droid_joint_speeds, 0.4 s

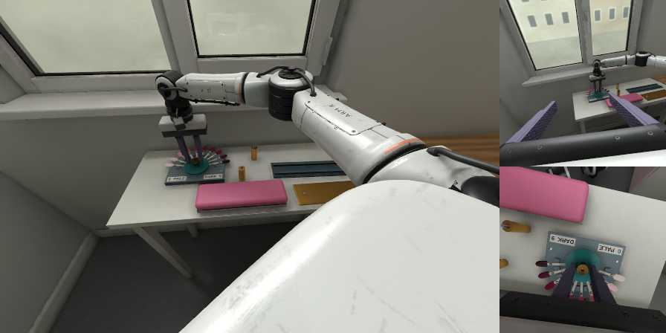R joints 92 21 -97 55 -84 86 -115, 608 -184 53, 0 1 -100, 53 85 1, 35. L joints 26 53 47 143 -71 94 17, 327 237 367, 70 -64 -32, -67 -74 2, 128. Torso joints 274. Base. Head -40 45. Camera 133 -52 466, 55 -45 -71, -64 -77 0

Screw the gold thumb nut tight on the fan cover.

[-0.02, -0.02, 0.04, -0.02, -0.04, 0.03, -1.49, 0.72, 0.00, 0.00, 0.00, 0.00, 0.00, 0.00, 0.00, 0.00, 0.000, 0.000, 0.000, 0.000, 0.00, 0.00]
